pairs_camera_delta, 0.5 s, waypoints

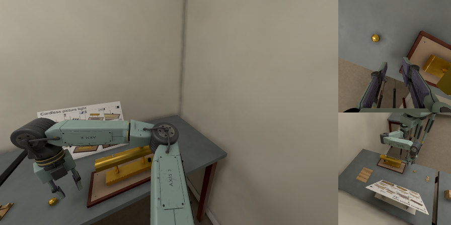R -370 281 419, 0 91 41, 64 -32 70, 37. Base. Camera 518, 0 -91 -41

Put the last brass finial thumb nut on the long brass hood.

position x=-80 y=+4 z=-3 rotation rx=-0.2 ry=-26.2 rz=-11.9 | base forward=+0 left=+0 turn_left=+0.0
